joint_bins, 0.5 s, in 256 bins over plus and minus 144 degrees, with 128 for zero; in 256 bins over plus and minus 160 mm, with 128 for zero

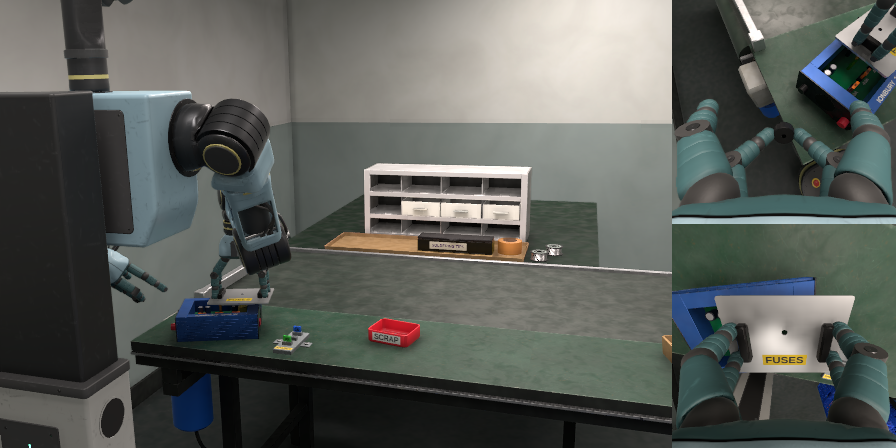R joints 34 -5 -36 73 16 -104 110, 490 -24 94, 0 -1 -100, 28 -96 1, 96, tips 19 -55 132, 19 57 132, -19 57 132, -19 -56 133. L joints -18 53 -22 128 18 -42 115, 420 194 100, 64 -30 -71, -43 -90 0, 112, tips 19 75 127, 19 -75 127, -19 -18 130, -19 18 130. Torso joints 742. Base. Camera -917 -730 591, 92 31 -22, 31 -95 -2

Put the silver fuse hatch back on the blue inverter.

128 125 126 127 127 128 128 185 128 128 128 128 128 128 128 128 128 128 128 128 128 128 128 128 128 128 128 255 128 128 128 128 128 128 128 128 128 128 128 128 128 128 128 128
